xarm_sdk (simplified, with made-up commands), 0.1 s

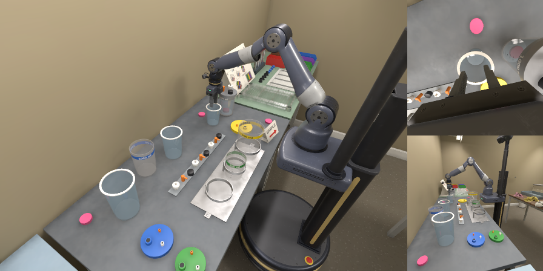R 605 -38 990, 1 1 -100, -1 -100 -1, 41. Base. Camera 116 946 1636, 38 -68 -63, -87 -50 2
arm.set_servo_cartesian([605.5, -38.5, 990.1, -179.6, -0.4, -0.3])
arm.set_gripper_position(320)
base.move(0.0, 0.0, 0.0)

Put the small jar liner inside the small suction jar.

arm.set_servo_cartesian([604.2, -38.6, 982.3, -179.6, -0.4, -0.3])
base.move(-0.1, 0.0, 0.0)
